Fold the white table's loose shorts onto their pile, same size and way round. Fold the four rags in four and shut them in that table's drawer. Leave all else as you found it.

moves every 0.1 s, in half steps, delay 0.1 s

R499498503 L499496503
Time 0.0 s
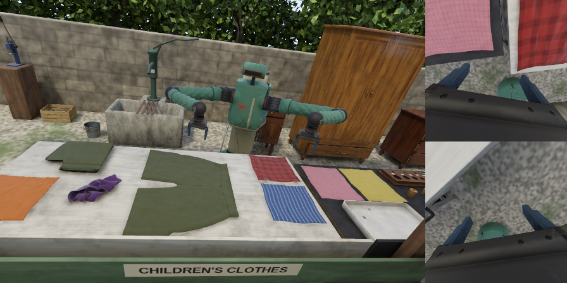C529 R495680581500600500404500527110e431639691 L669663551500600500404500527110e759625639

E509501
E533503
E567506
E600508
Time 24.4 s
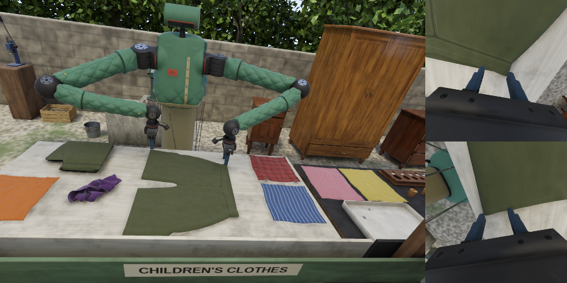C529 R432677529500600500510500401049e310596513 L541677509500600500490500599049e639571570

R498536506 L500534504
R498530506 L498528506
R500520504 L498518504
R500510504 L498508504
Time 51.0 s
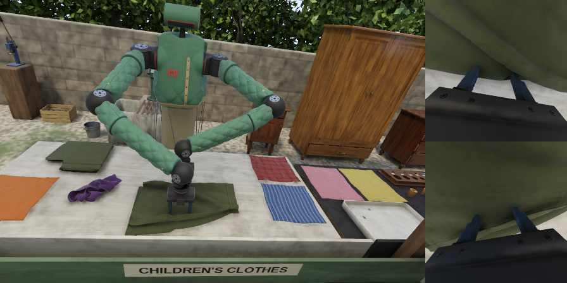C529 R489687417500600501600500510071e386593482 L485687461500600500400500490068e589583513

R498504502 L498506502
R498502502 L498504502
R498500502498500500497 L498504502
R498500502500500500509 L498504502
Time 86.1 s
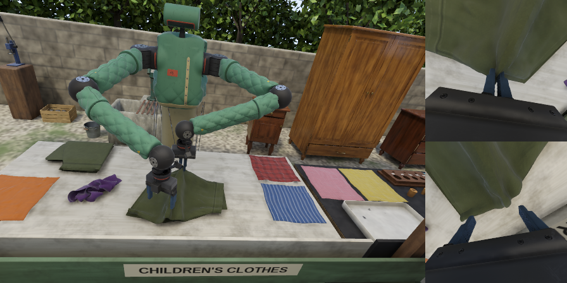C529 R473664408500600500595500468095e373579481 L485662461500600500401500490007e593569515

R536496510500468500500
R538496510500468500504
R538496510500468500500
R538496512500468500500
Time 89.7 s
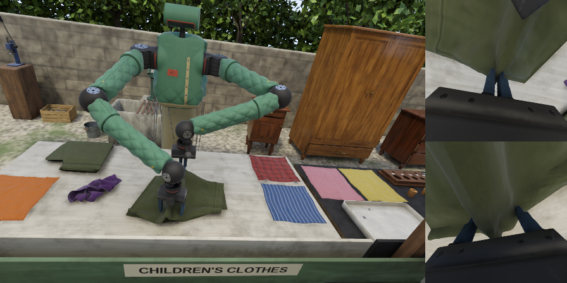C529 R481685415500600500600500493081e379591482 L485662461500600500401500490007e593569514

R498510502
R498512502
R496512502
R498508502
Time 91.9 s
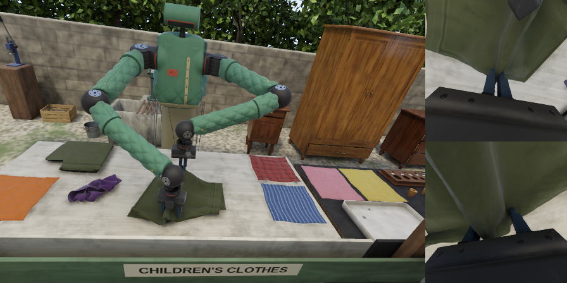C529 R480689414500600501600500493050e380593483 L485662461500600500401500490007e593569514

R496506500498500500494
hold
R496506500500500500493
hold
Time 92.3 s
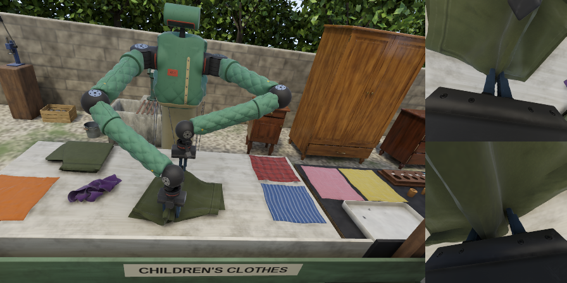C529 R480689414500600500600500493039e380593483 L485662461500600500401500490007e593569514

R496506500500500500493
hold
R496506500498500500493
hold
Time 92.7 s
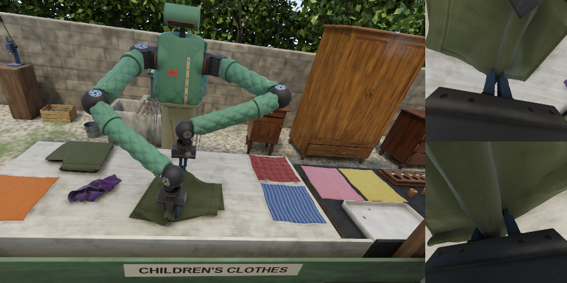C529 R480688414500600501600500493027e380593483 L485662461500600500401500490007e593569514

R496506500500500500493
R496506498
R496506500500500500493
R496506500
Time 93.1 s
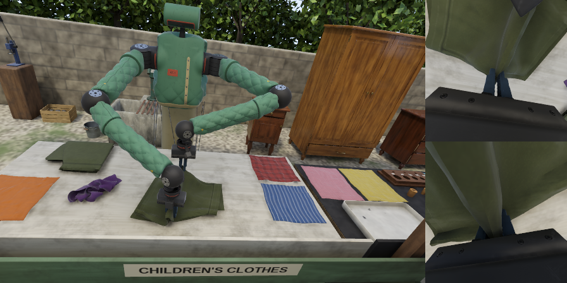C529 R480688413500600501600500493016e381594483 L485662461500600500401500490007e593569514

R496506500498500500492
R496506500498500500492
R496506500500500500494
R496506500500500500494
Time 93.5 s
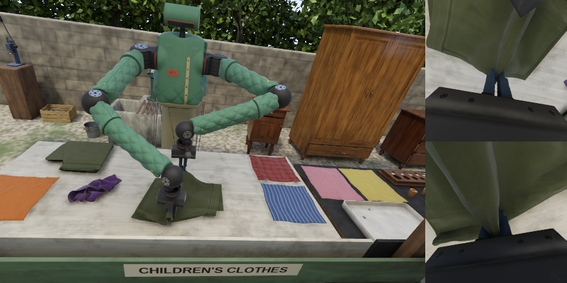C529 R480688413500600500600500493012e381593483 L485662461500600500401500490007e593569514

R496508500500500500494
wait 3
R496494498 L498496504500502500500
R498478496
R498460496 L498494502500502500500
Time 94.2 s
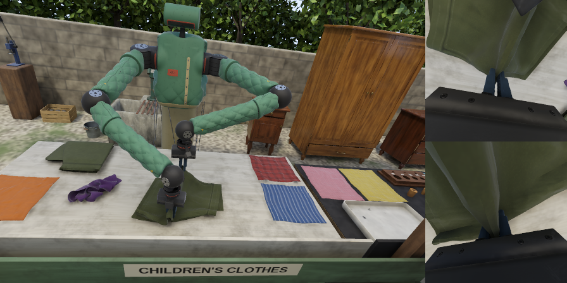C529 R480687413500600501600500493012e380593482 L485662461500600500400500490007e593569515

R498446498e510478494 L498492504500502500500
R498440498 L498490504500502500500
R498440498 L498490504500504500500
R498440498 L498488502500504500500
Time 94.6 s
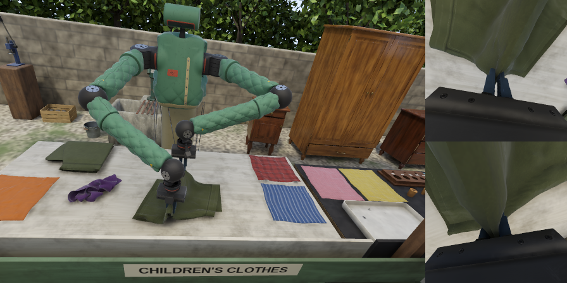C529 R480679412500600500600500493012e379588481 L485661461500600500400500492007e593569515

R498442500 L498486502500504500500
R500444498 L498474502500504498500
R500442498e518478494 L498462502500506498500
R498442500 L498452502500506500500
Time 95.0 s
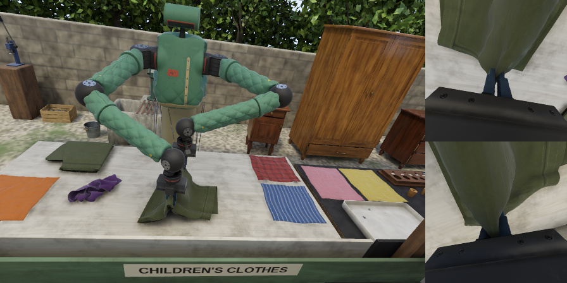C529 R481665411500600500600500493011e377580480 L485657461500600500400500495007e594566515

R498440500 L498446504500506500500
R498442500 L498442504500506500500
R498440500 L496444504e496478496
R498440500500502500500e518494496 L496446502502504500500e494478496
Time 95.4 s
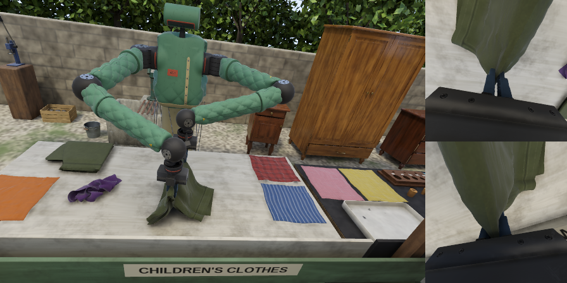C529 R481654411500600500600500493011e375574480 L485646461500600500400500500007e595560516

R496442500e516482496 L498446502500504500500e492480498
R496446502e514476496 L498448504500504500500
R498440502 L498446504500504500500
R498440502 L498444504502504500500
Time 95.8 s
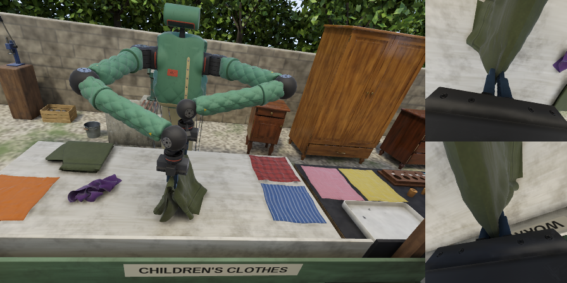C529 R481642411500600500600500492011e374568480 L485634461500600499400500503007e596554517

R498442500 L498444504502504500500
R498440500 L498440502500504498500
R498444502 L498444502500504498500
R498452502e520484496 L496452504
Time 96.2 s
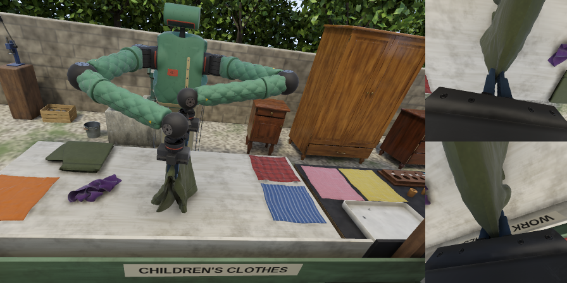C529 R481630411500600500600500492011e373563480 L485623461500600499400500506007e597549517

R498464502 L498462504502502500500e492488496
R498480502 L498480502
L498492502
L498498502500500500500
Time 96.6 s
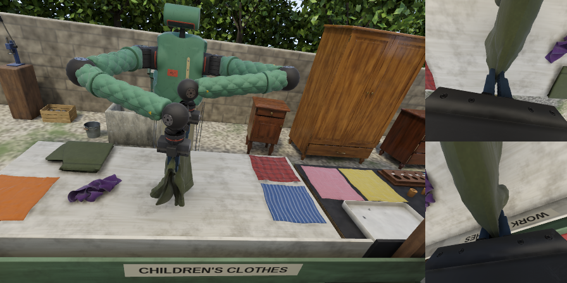C529 R481624411500600500600500492011e373560480 L485617461500600500400500507007e596546518

hold
hold
R496494502
hold
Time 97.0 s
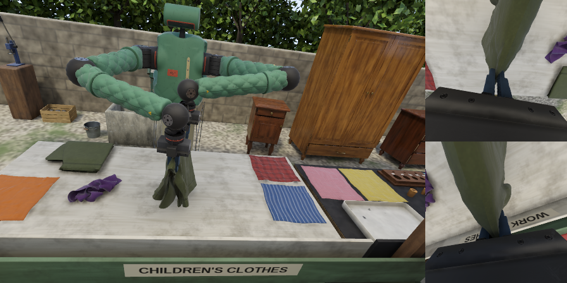C529 R481625411500600500600500492011e373560480 L485617461500600500400500507007e597546518

hold
hold
hold
hold
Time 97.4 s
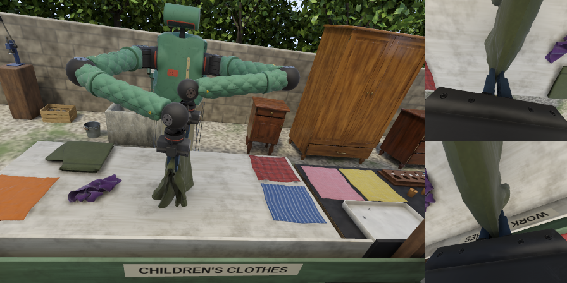C529 R481624411500600500600500492011e373560480 L485617461500600500400500507007e597546518

hold
hold
hold
hold
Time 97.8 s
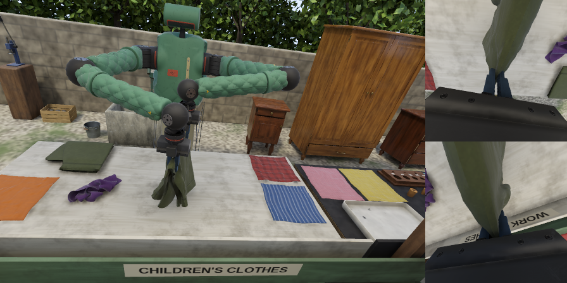C529 R481624411500600500600500492011e373560480 L485617461500600500400500507007e597546518

hold
hold
hold
hold
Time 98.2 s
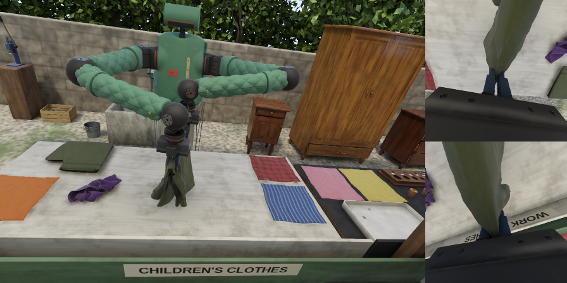C529 R481624411500600500600500492011e373560480 L485617461500600500400500507007e597546518

hold
hold
hold
hold
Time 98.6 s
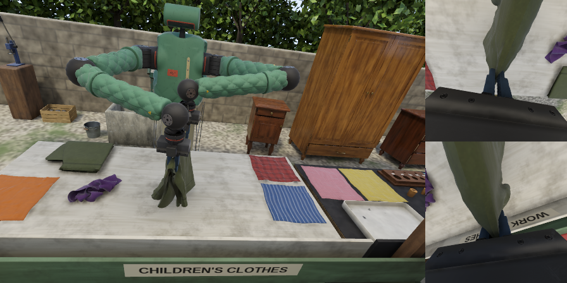C529 R481624411500600500600500492011e373560480 L485617461500600500400500507007e597546518

hold
hold
hold
hold
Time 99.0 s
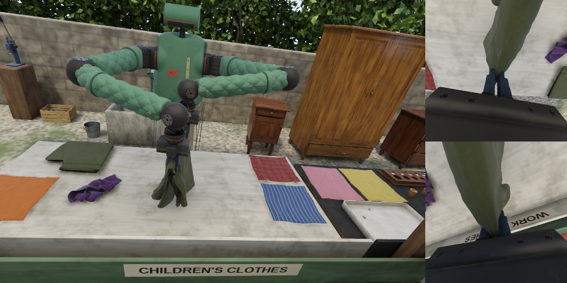C529 R481624411500600500600500492011e373560480 L485617461500600500400500507007e597546518

hold
hold
hold
hold
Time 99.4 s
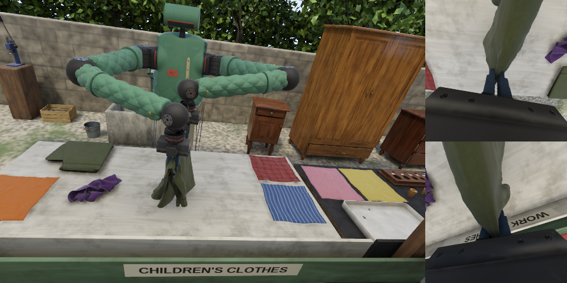C529 R481624411500600500600500492011e373560480 L485617461500600500400500507007e597546518

hold
R486494504500506500500 L498494506500508500500
R472490508500514500500 L498492506500516500500
R458488510502522500500 L498488506500520500500
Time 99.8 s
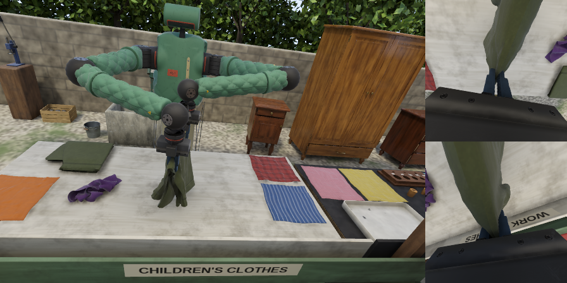C529 R479624411500600500599500489011e370559480 L485616461500600500401500511007e597546518

R452486514502526500500 L498486508500526500500
R450486518500528500500 L500486508500528500500
R452486518500528500500e472498506 L500488508500528498500
R452486520502530500500 L500488508500528498500
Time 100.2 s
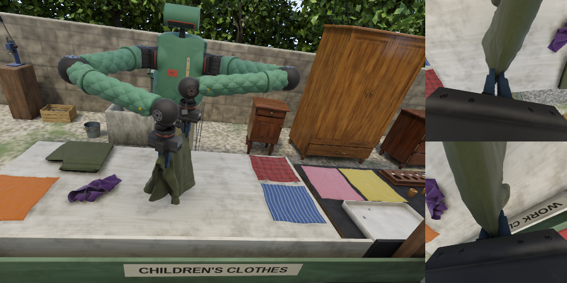C529 R470622414500600499596500470011e360558482 L485614462500600500405500530007e598546519

R454486522502530500500 L498488506500528500500
R454488526502530500500 L500488506502528500500e496502496
R456486528500528498500 L500486508502528500500
R456486532500528498500 L500486508500528500500
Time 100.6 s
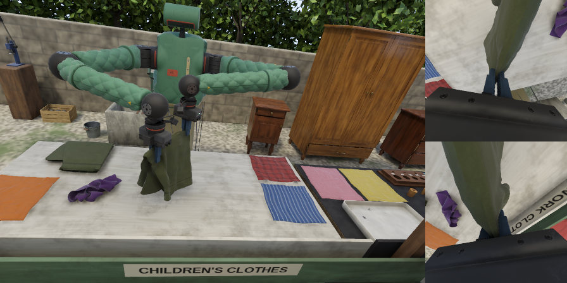C529 R460620419500600500587500450011e350557485 L485612463500600500413500549007e598545519

R456486536502530500500 L500488508500528500500
R460486538502530500500 L502488508500528500500
R464486538502528500500e472496512 L502488508500528500500
R464486540502528500500 L502488508500528498500e496500496
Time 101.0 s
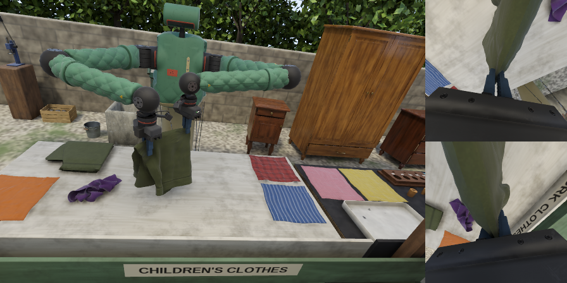C529 R452618426500600500574500433011e340555490 L486610464499600500425500567007e599545520

R466486542502528500500 L502486508500528498500
R466486544500530500500 L502486508500528500500
R468488546500530500500 L504490508502528500500
R472486548502530498500 L504488506502528500500
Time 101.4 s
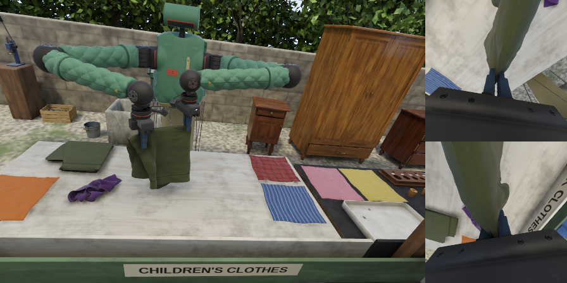C529 R445616435500600499558500419010e331553494 L486608465500600500441500581007e600544521

R476486548502528498500 L502488506500528500500
R478486550500528500500 L502488508500528500500
R482486552500530500500 L504488508500528498500
R486486554502530500500 L504488506500528498500e496498496
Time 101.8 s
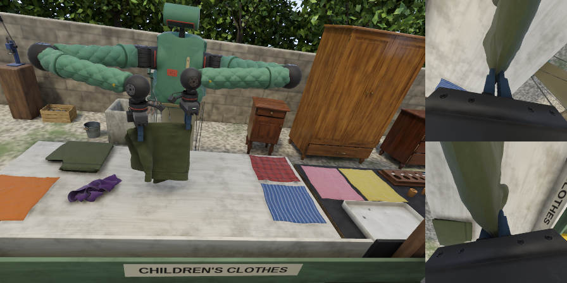C529 R440614445500600499540499409010e324553498 L486606466500600500460500591007e600544521

R486486554502528500500 L504486506500528500500
R488486556500528500500 L504486508500528500500
R488486556500528500500e486498510 L504488508500528500500
R492488544502522500500e492496506 L502490506500522500500
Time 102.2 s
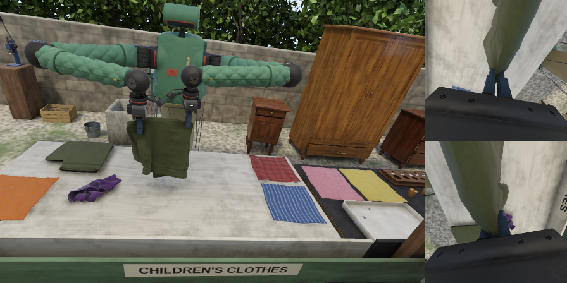C529 R437612455500600499522500403010e319552501 L487604467500600500477500597007e601543522

R496492532502516498500 L502492504500516500500
R498494518500510498500
hold
R500496504
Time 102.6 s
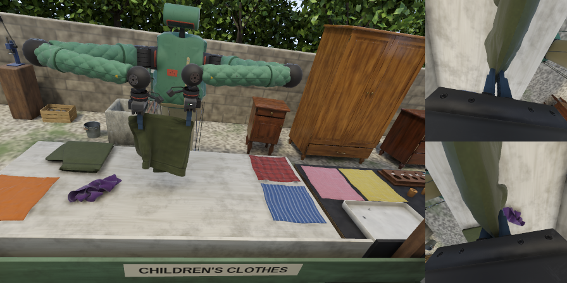C529 R436611462500600500510500401010e317551503 L487603467500600500490500599007e601544522

hold
hold
hold
hold
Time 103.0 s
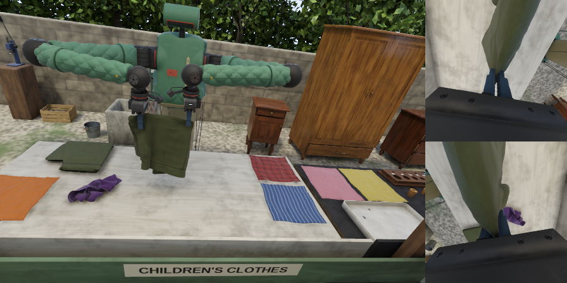C529 R436611462500600500510500400010e317551503 L487603467500600500490500599007e601544522

hold
hold
hold
B500497500
